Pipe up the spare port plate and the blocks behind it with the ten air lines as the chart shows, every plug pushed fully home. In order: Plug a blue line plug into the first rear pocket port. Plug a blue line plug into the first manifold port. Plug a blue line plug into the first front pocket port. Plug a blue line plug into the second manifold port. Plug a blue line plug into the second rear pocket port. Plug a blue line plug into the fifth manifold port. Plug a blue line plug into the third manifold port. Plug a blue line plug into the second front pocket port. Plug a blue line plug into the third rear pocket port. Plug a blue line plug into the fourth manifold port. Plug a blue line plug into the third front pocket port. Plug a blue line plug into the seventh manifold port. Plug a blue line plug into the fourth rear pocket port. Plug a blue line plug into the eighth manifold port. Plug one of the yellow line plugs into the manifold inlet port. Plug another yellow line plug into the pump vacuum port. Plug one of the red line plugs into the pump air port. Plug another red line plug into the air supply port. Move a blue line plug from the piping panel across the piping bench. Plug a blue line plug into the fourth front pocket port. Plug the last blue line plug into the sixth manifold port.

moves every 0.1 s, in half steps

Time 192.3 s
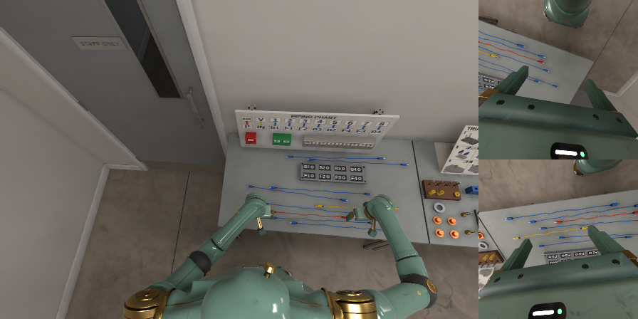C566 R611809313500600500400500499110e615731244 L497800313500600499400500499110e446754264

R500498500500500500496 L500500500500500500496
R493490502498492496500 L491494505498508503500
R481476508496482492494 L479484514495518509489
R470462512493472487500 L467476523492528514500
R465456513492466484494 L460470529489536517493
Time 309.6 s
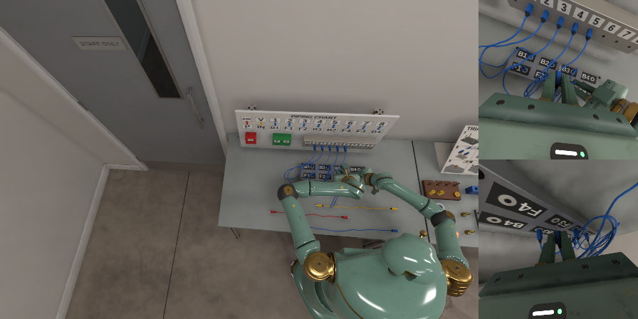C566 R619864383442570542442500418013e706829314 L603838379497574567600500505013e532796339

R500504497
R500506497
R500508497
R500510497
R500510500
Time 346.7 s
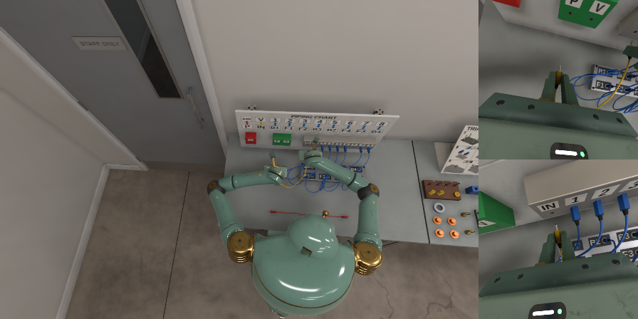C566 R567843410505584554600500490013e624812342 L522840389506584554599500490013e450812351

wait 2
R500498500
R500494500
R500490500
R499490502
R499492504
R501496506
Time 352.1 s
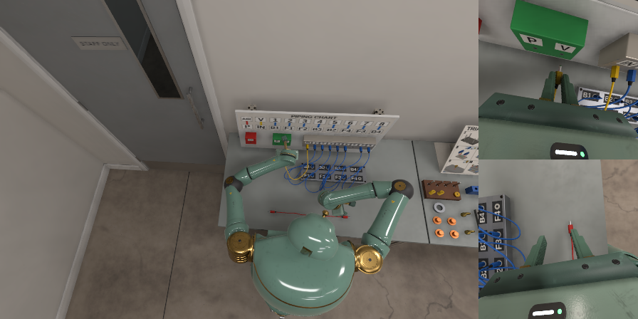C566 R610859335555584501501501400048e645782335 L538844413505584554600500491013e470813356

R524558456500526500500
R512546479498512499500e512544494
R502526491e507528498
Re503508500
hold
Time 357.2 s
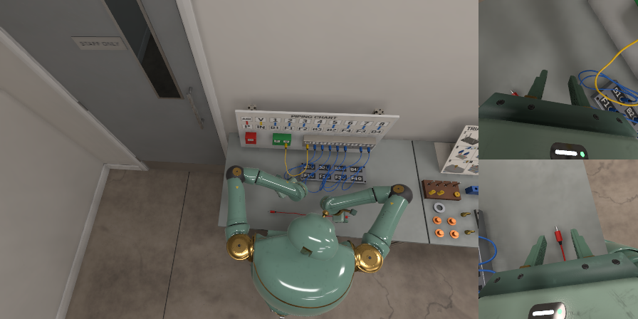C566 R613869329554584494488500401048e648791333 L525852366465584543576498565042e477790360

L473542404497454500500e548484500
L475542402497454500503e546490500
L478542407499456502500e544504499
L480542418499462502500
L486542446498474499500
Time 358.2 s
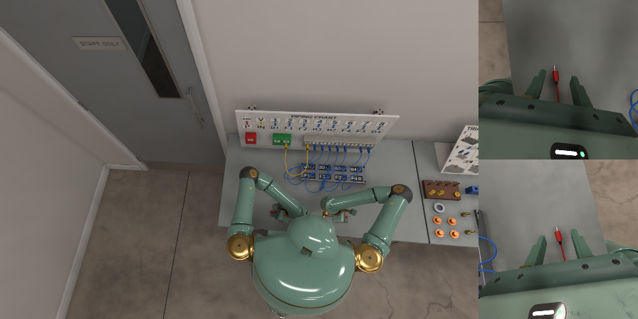C566 R613869329554584494488500401048e648791333 L518870338450583523539498592048e490793360

L498500499
hold
hold
R500518503500492500474 L500516500497494500479
R501536506500486500500 L497534500496490499500
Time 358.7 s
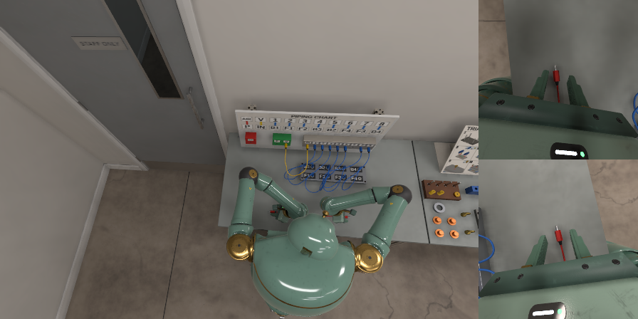C566 R613872329555584496492500400029e648792333 L518872338449584520536500593027e490795360

R505540504500488500500 L493538502497494500500
R507536501 L492532501e490534497
R506524499 L496522499
R501512498500500500478 L498512499501500498473
R500506500 L500506500
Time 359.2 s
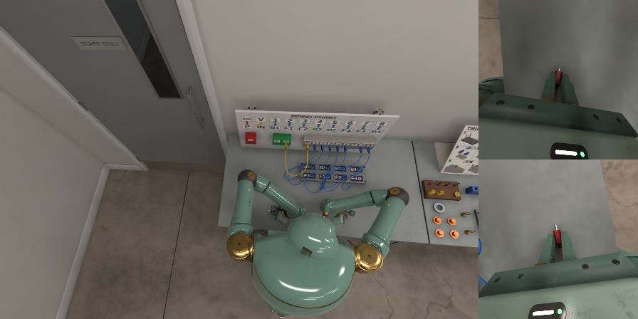C566 R614878330555583498495500400013e648799333 L517879338449584519535500594013e488802359

R500506497499500502500
hold
R500502497 L501498498
R494478498 L505474496
R484448501 L507446501500502500500
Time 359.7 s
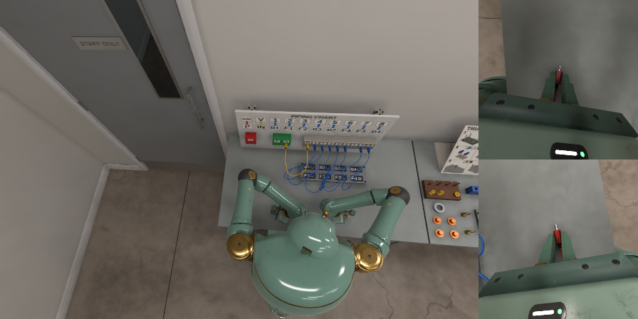C566 R613875330554584498496500400013e648797333 L518875338449584519535500594013e488800359

R467426513503492502500 L498430522499514502500e485444506
R452418529505482504500 L486428547499530502500e458450505
R439424546506474505500 L469442572500542500500e425468503
R430434557509466507500 L457458588502550501500e397494496
R425438564510462510500 L455466594502554501500e380518485
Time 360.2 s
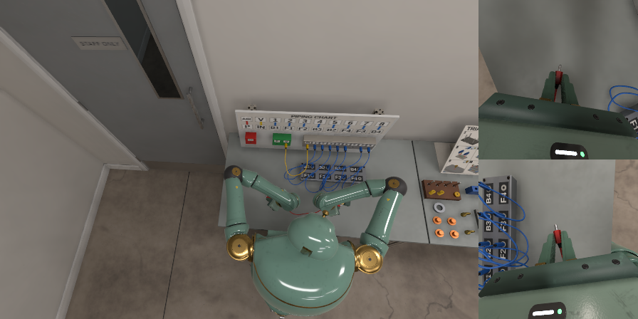C566 R598855341548586515518507402013e640782339 L511859355459584534565501576013e473790360

R425438564510462510500 L455468594503554500500e372536472
R425442564511462509500 L455466594503554500500e371550458
R424446565513462510500 L455466594503554500500
R421452566511460511500e481512511 L453466593503554500500
R419458566511458511500e480530513 L452466592504554501500
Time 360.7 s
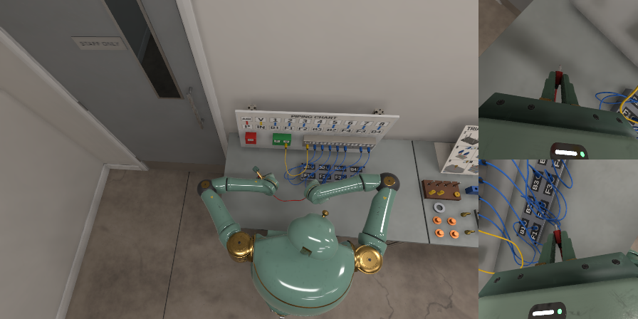C566 R577840359531587538551518416013e632779342 L499851380481585549593500536013e440802348

R413466570513456510500e478544516 L453466593504554501500
R412476571514456511500 L455466591504554501500
R409488571513456513500 L461470589503548500500
R408496570515454514500 L471474586503540500500
R408508570515454514500 L484486579503526500500
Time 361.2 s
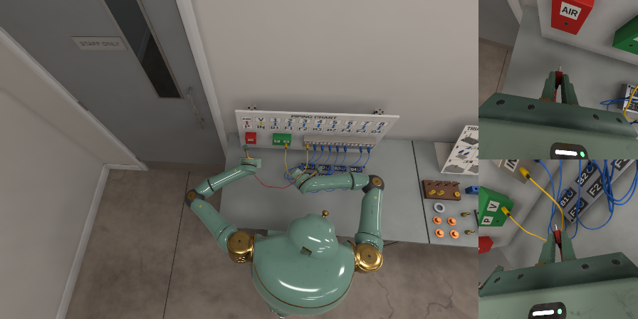C566 R552835378503584554578532446013e624794346 L490843404503584553600500494013e427803338

R409518569516454512500 L495496572503512500500
R410522567516454512500 L501502561
R411524566515454514500 L505504546
R420522567513460513500 L504502528
R435518568511466511500 L500500513
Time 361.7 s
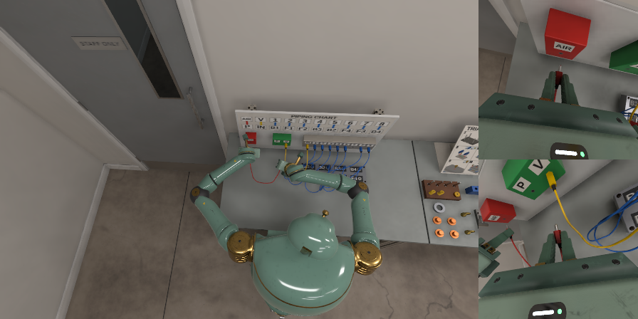C566 R529841397473577558588544483013e613812345 L490844417505584554600500491013e432805342

R461514571509478507500
R485510569506488505500
R498508559
R503504545
R505502526
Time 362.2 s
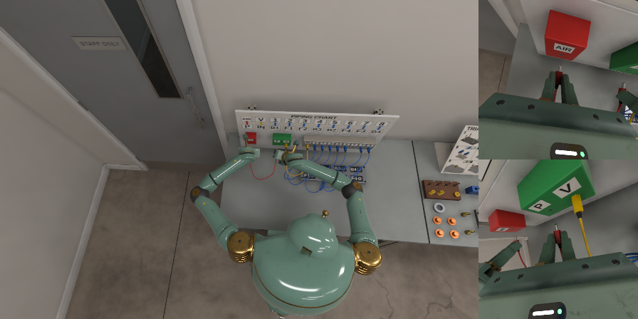C566 R526843413466574558588547492013e607812346 L490844417505584554600500491013e432805342

R503502512
hold
hold
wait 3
R500496500
R500494500
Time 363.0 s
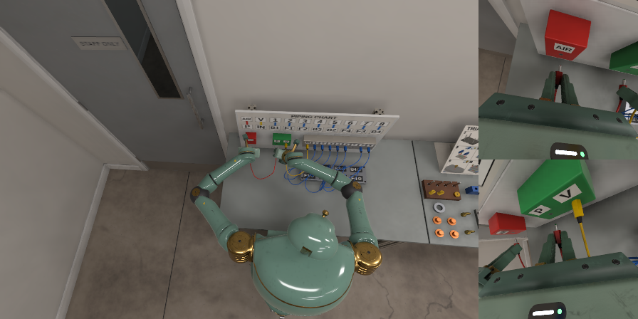C566 R526843414466574558588547492013e607812346 L490844417505584554600500491013e432805342

R500490500
R500490500
R500492503
R499496507
R500498510
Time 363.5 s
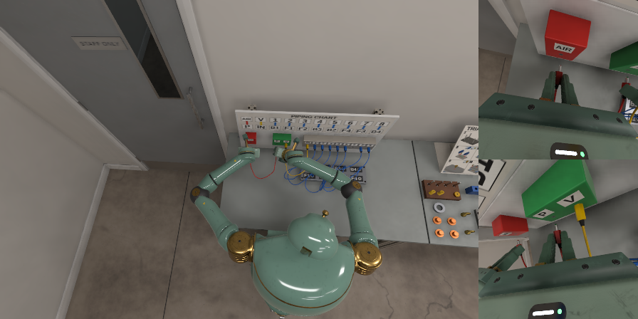C566 R526842415466574558588547492013e606811346 L490844417505584554600500491013e432805342

R501498508
R501498508
R501498508
R500498510
R501498511
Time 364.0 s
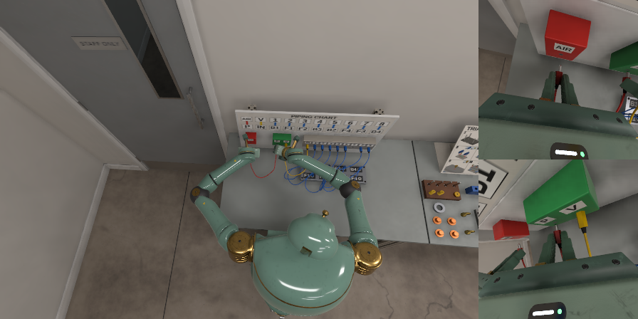C566 R526842418466574558588547492013e605810346 L490844417505584554600500491013e432805342

R503498510
R501498508
R501500508
R503498510
R503498512
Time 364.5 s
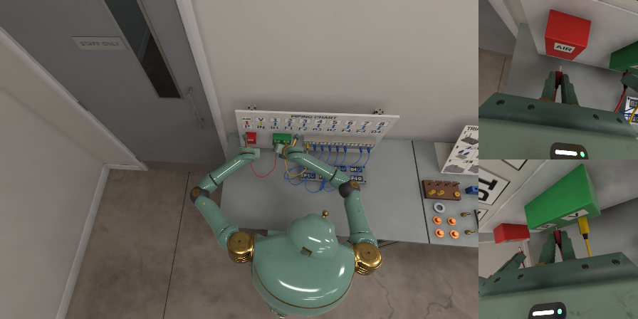C566 R526842420466574557588547492013e603810347 L490844417505584554600500491013e432805342

R503498512
R503498515
R504500518 L502500501
R504500518
R504498518
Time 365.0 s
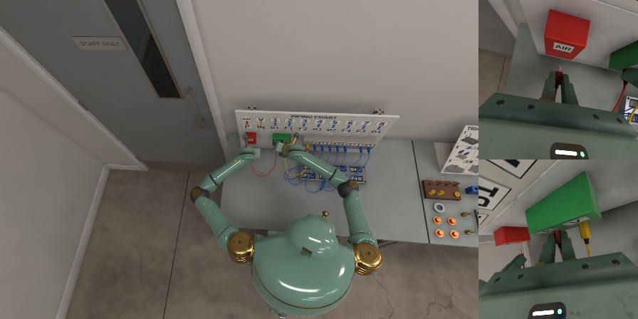C566 R526842422465575557588547492013e602809347 L490844417505584554600500491013e432805342

R505498519
R500502503500500500500
hold
hold
hold
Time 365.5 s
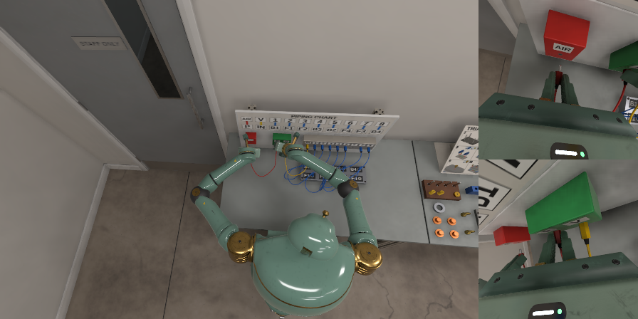C566 R526842422465575556588547492013e602809347 L490844417505584554600500491013e432805342

hold
hold
hold
L497500500
L496500502
L495498504
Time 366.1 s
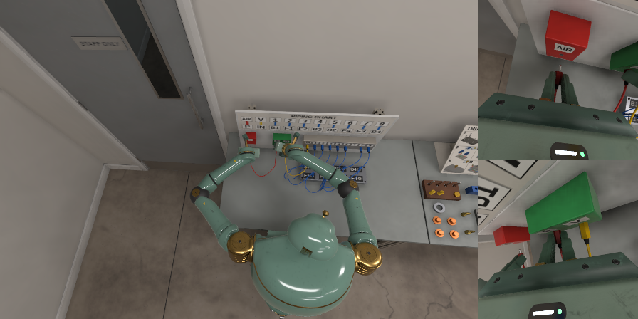C566 R526842422465575556588547492013e602809347 L490844417505584554600500491013e432805342

L495498504
L497498508
L500500510
L503500510
L501500511
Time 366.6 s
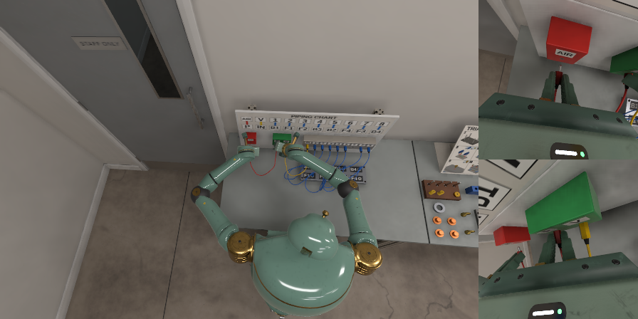C566 R526842422465575556588547492013e602809347 L489844420505584554600500491013e432805342

L501500511
L501498511
L501498511
L500500510
L500500510
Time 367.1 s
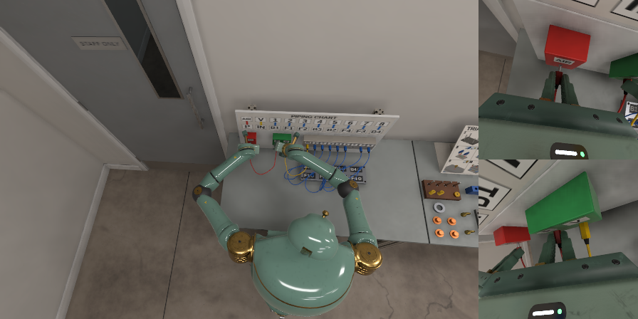C566 R526842422465575556588547492013e602809347 L489844423505584554600500491013e434805344

L500500510
L500500513
L500500513
L499500514
L499500514
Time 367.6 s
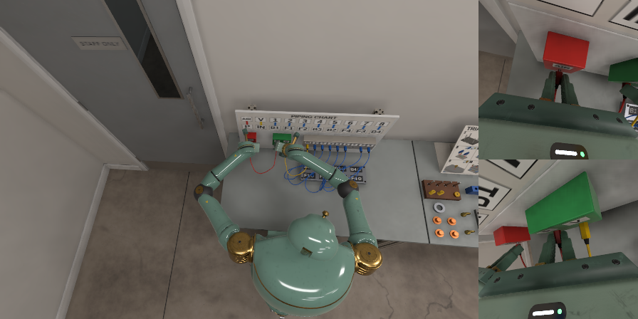C566 R526842422465575556588547492013e602809347 L490843425505584553600500491013e436805345

L499500517
L500502520
L501502518
L499502502
R499500502 L499502502503500500500
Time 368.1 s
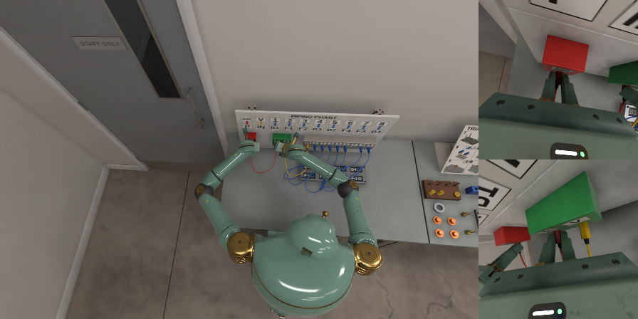C566 R526842422465575556588547492013e602809347 L490843426505584554600500491013e437805345

hold
hold
hold
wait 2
R500502503500500500514 L500502503502500501514
R500502503500500500510 L500502503502500501510
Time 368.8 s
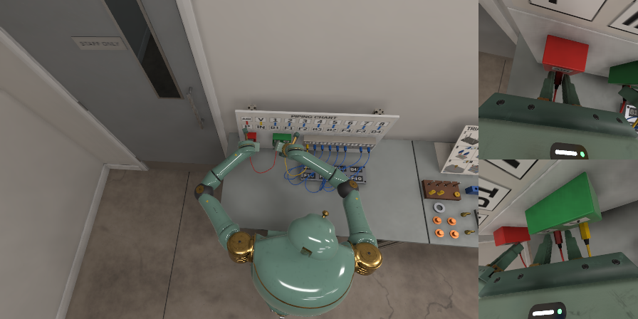C566 R526842422466575556588547492027e602809347 L490844426505584554600500491027e437805345

hold
hold
R501494496 L500494497
R509480485 L498478486
R520464470 L495460471500498500500
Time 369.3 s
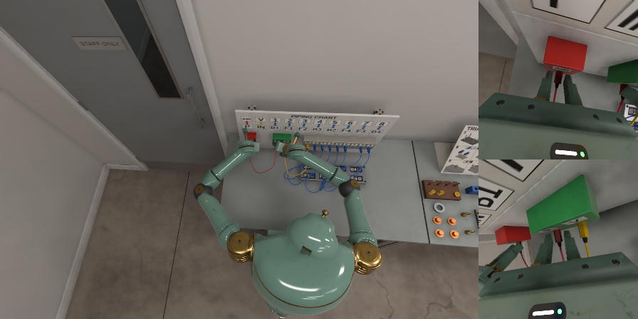C566 R528839420465575557588547492023e603809347 L489841424505584554600500491023e436804345

R539452457500504497500 L489448446498490499500
R556450450499508494500 L478452427498480499500
R578468452497516490500 L464480416498466499500
R595490459495522486503 L454510412497454498500
R604502464495526484500 L450526411496450499500
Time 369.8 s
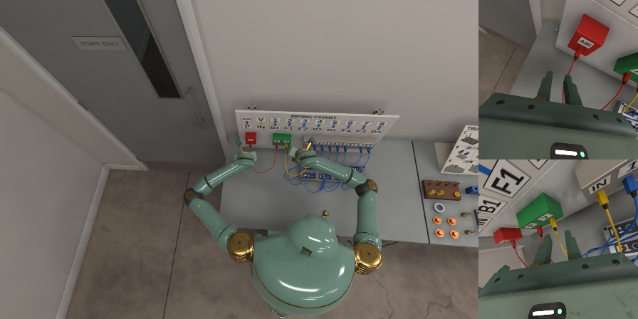C566 R547831409479578560589540479026e620805345 L481835404491584553598498520023e426799338

R607506464495526484500 L447530408496448499500
R605506462495526484500 L448528407496446499500
R604504464496528482503 L448528407496448499500
R604504464496528482500 L449528410496448499500
R605504462495526484500 L452528412496450499500
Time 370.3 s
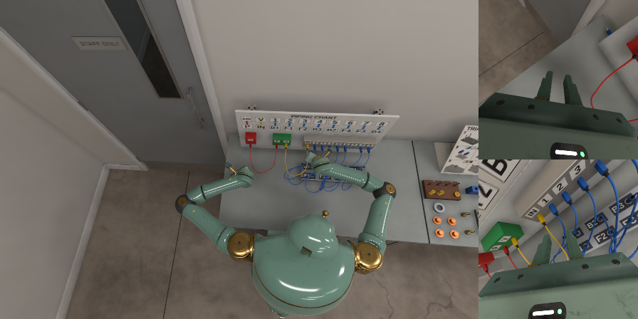C566 R575833399506580559586526457029e637800340 L467843379469586541578498563023e418796329

R605504462495526484500 L462522428494460501500
R608504462495528484503 L473516446496470502500
R608504462496528482500 L485508471497482500500
R606504461496528482500
R603502461495528484500
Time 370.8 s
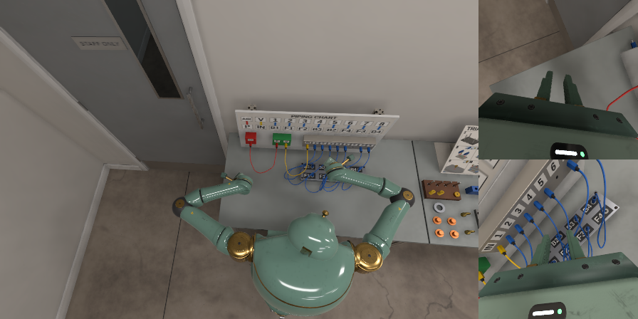C566 R604834389531579553576513436032e651795331 L462846370462586533565499576023e415795326

R603502461495528484503
R601502461495526484500
R595502462495524484500
R580500468495520486500 L498500499
R560500475497516490500
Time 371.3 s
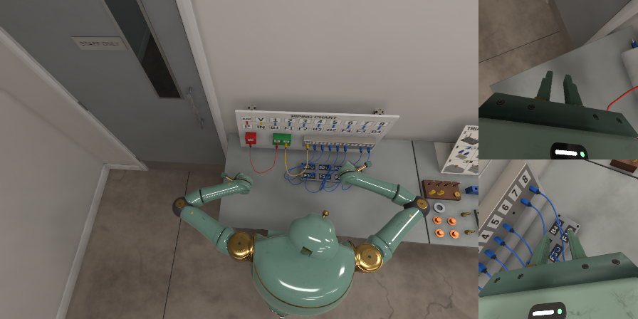C566 R628835379551575541562501421035e661791320 L462846370462586533565500576023e416795326

R533500487499510494500
hold
hold
hold
hold
R501500498 B500502500
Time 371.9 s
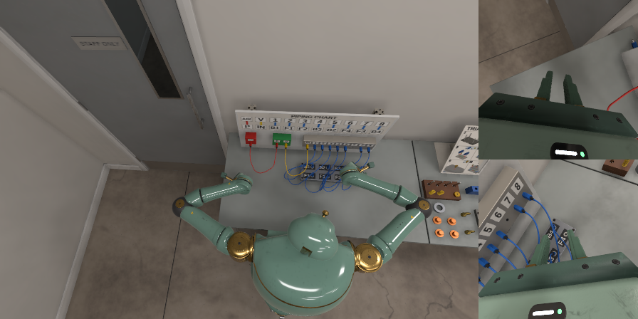C566 R630835378554575540559500420035e663790319 L462846370462586533565500576023e415795326

B499507500
R498498499 B498512500
B498516500
B498521500
B497525500
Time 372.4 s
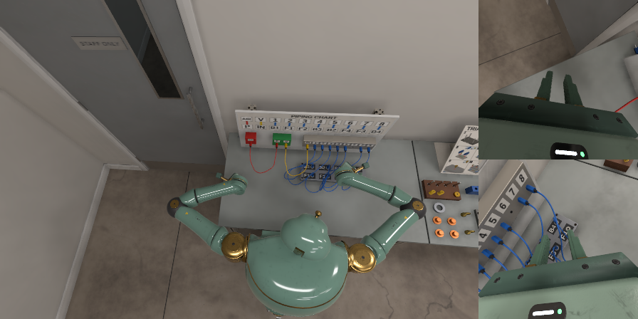C566 R623835378553575540559500420035e655790319 L455846370462586533565500576023e408795326

B497529501
B496534501
B496538500
L498500499 B496541500
B495544500
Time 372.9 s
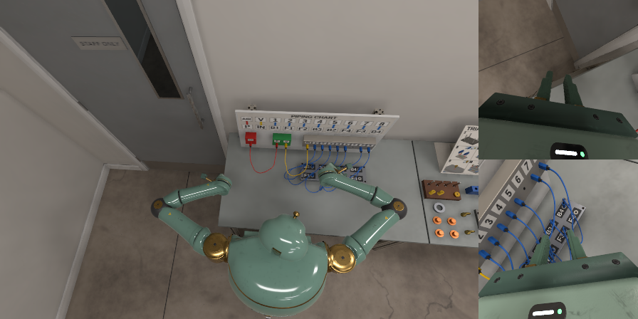C566 R604835378553575540560500420035e636790318 L435846369462586533565500576023e389795325

B494547500
B494550500
B494553500
B494554501
B494555501
